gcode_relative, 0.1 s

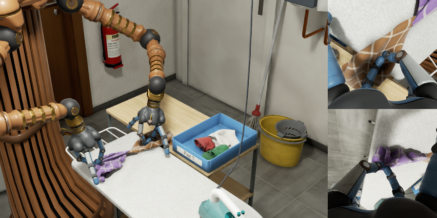R 434 -273 954, 20 14 -97, 80 54 25, 0, tips 0 -6 177, 146 0 157, 3 13 179, -146 0 157. L 547 19 894, -12 -23 -97, -46 -85 26, 0, tips 0 12 179, 139 0 161, 0 -5 175, -140 0 160. Base. Camera 1269 -1575 2124, -32 80 -52, 93 36 -2

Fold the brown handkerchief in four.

T1 G91 G1 X-0.5 Y-1.4 Z0.4
T2 G91 G1 X0.0 Y0.0 Z0.0 A0.0 B0.0 C0.0 S2.5
